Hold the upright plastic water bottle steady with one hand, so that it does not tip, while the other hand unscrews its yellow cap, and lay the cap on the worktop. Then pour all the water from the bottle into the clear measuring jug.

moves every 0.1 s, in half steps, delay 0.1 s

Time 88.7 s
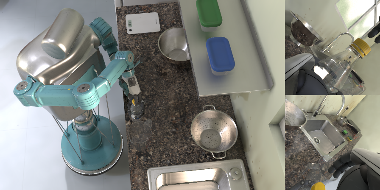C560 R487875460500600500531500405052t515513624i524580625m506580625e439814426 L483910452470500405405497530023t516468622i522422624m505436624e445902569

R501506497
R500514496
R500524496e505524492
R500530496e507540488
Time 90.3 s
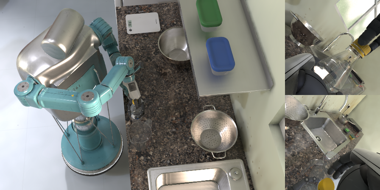C560 R488885459500600500531500405043t515518624i524575625m506576625e440826423 L483910452470499405405497530024t516468623i522422624m505436624e445903570

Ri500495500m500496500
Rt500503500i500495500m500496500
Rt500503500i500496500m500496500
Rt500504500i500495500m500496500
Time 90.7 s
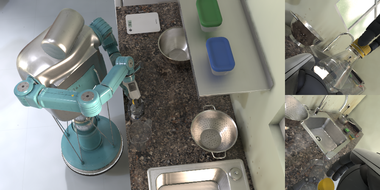C560 R488885459500600500531500405034t515521624i524569625m506572625e440826423 L483910452470499405405497530024t516468623i522422624m505436624e445903570

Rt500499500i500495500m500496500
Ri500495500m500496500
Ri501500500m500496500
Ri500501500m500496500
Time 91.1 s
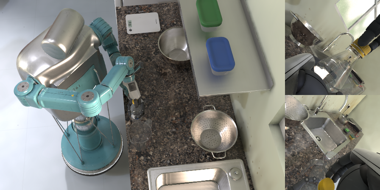C560 R487885459500600500531500405029t515521624i524564626m506567625e440826423 L483910452470499405405497530024t516468623i522422624m505436624e445903569

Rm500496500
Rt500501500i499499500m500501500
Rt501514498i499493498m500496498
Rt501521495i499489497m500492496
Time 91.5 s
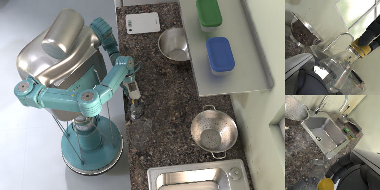C560 R488885459500600500531500405029t515521624i524565626m506564625e440826423 L483910452470499405405497530024t516468623i522422624m505436624e445903570

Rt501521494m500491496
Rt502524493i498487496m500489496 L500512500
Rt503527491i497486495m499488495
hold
